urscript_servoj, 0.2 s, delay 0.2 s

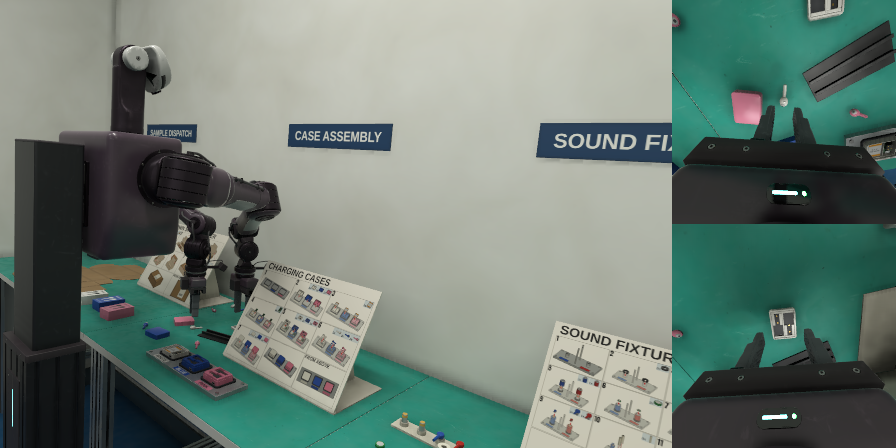R joints 82 -14 -115 51 -67 8 -14, 496 93 61, -1 0 -100, -15 -99 0, 57. L joints 87 44 -120 114 -62 -14 134, 372 184 61, 0 0 -100, -38 -93 0, 26. Torso joints 782. Base. Camera -441 -1076 550, 76 64 -12, 65 -75 8
servoj([1.4295, -0.2453, -2.0066, 0.8831, -1.1713, 0.1419, -0.2363]) # right
rq_move(123) # right
servoj([1.5227, 0.7760, -2.0877, 1.9824, -1.0741, -0.2480, 2.3387]) # left
rq_move(195) # left
set_torso([0.782])
set_base([0.000, 0.000, 0.0000])

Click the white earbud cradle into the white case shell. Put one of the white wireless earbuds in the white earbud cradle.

servoj([1.3472, -0.2947, -2.0678, 0.7661, -1.1130, 0.1422, -0.2822]) # right
servoj([1.4424, 0.7371, -2.1190, 1.8938, -0.9896, -0.2851, 2.2930]) # left
set_torso([0.786])
set_base([0.000, 0.000, 0.0004])
